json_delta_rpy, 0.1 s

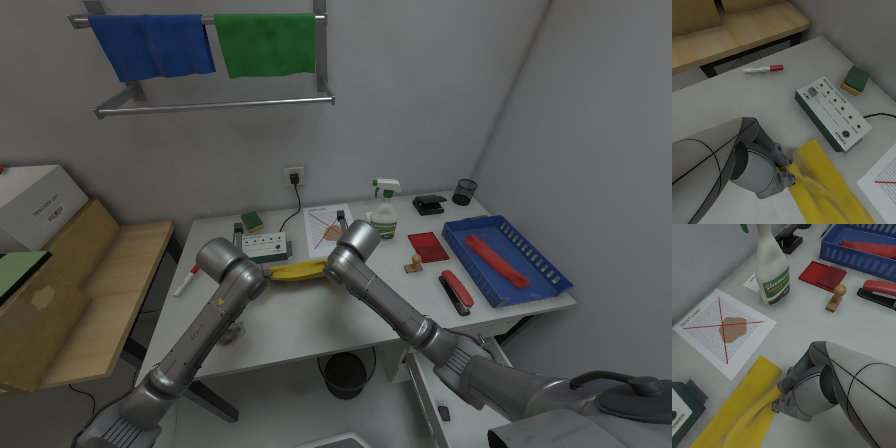R 590 -95 853, 29 64 -71, 23 -77 -60, 0, tips 17 42 135, 24 54 136, 9 55 137, -11 51 131. L 592 100 854, 28 -65 -71, -25 -76 60, 0, tips 18 -45 134, 27 -53 135, 8 -51 135, -11 -51 131. Base. Head -11 43. Camera 136 -16 1455, 72 -15 -68, -20 -98 0

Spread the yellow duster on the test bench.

{"right": {"position": {"x": -7.8, "y": -0.1, "z": -7.7}, "rotation": {"roll": 0.0, "pitch": 1.0, "yaw": -0.1}}, "left": {"position": {"x": -7.8, "y": 0.0, "z": -7.3}, "rotation": {"roll": 0.0, "pitch": 0.9, "yaw": 0.0}}}
